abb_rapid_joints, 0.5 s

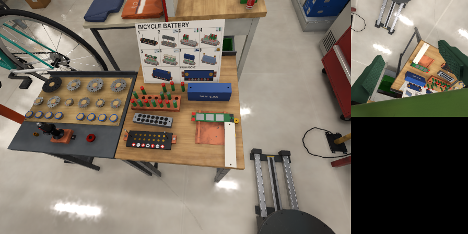R joints 8 0 147 0 34 0, 391 -44 481, -1 0 -100, 12 99 0, 104. Torso joints 810. Camera 595 225 727, 41 -25 -88, -69 -71 -12
MoveAbsJ [7.6,-0.3,146.8,-0.1,33.8,-0.5], vmax, fine, tool0;
g_MoveTo 104.0;
Set_torso [810.2];

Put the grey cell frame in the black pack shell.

MoveAbsJ [7.6,-0.2,146.9,-0.1,33.6,-0.4], vmax, fine, tool0;
Set_torso [761.6];
